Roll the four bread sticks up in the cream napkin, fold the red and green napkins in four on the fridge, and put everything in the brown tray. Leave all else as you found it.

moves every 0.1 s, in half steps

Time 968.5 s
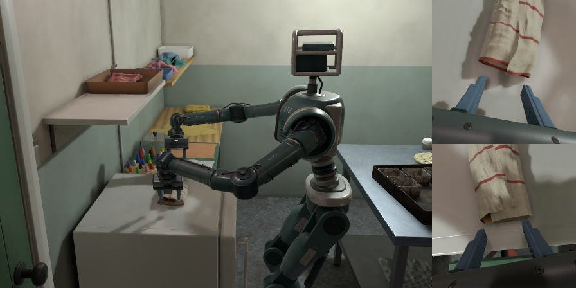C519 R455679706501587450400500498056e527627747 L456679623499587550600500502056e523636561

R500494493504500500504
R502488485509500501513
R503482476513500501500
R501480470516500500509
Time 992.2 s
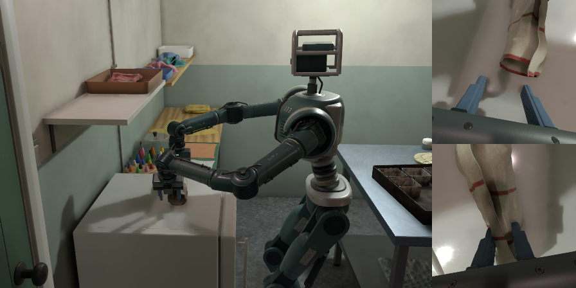C519 R459677666500600500400500498025e520617710 L456679623499587550600500502056e523636561

hold
R500496500
R500496500
hold
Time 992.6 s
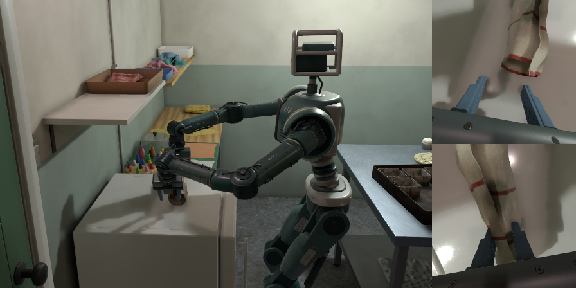C519 R459676666500600500400500498025e520616710 L456679623499587550600500502056e523636561

hold
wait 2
R500498500
hold
R500494500
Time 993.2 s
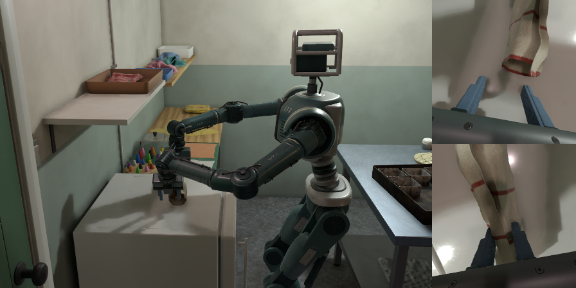C519 R459676666500600500400500498025e520616710 L456679623499587550600500502056e523636561

R500494500
R500494500
R500494500
R500492500
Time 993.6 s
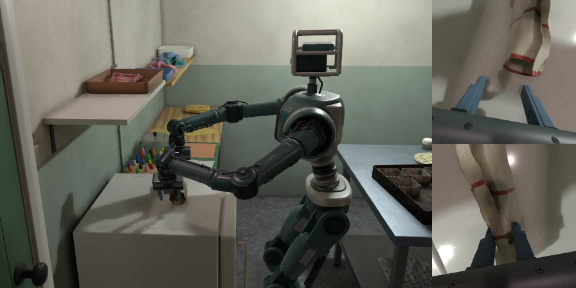C519 R459675666500600500400500498025e520616710 L456679623499587550600500502056e523636561

R500492500
R500494500
R500494500
R500494500
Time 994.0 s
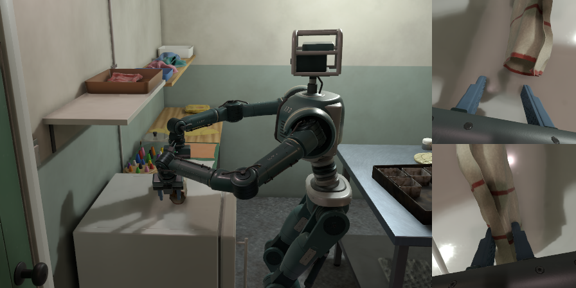C519 R459673666500600500400500498025e519615710 L456679623499587550600500502056e523636561

R500494500
R500492500
R502492501
R502494501
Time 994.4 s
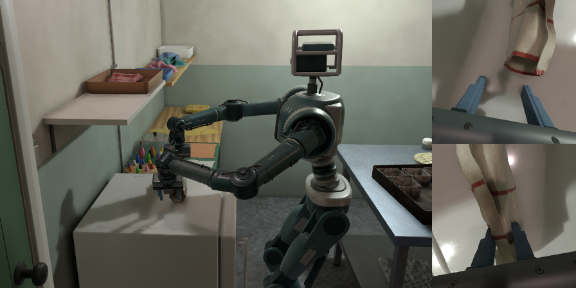C519 R459672666500600500400500498025e519614710 L456679623499587550600500502056e523636561

R499494502
hold
R500496500
hold
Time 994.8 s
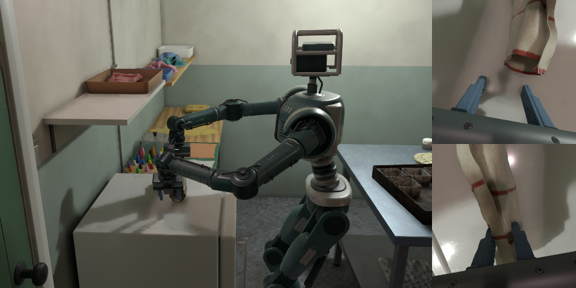C519 R459671666500600500400500498025e519614710 L456679623499587550600500502056e523636561

hold
hold
hold
hold
L500498500
